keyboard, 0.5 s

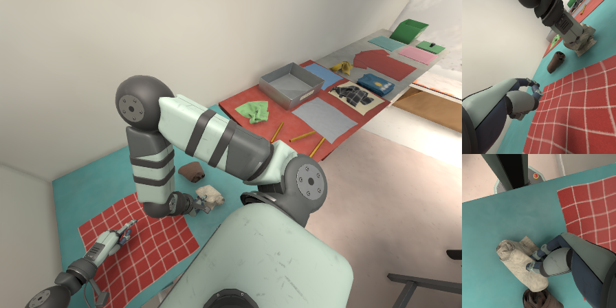R -107 623 172, 42 61 67, -32 79 -52, 1, tips 13 27 106, 18 41 105, 3 41 106, -11 38 102. L -353 595 40, 7 94 33, -21 34 -92, 0, tips 27 -66 79, 24 -92 102, 5 -34 53, -8 -32 49. Base. Head -52 58. Camera 1492, 0 85 53, 100 0 0

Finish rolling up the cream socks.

R> a12 f18 s17 i4 q3 l2 x1
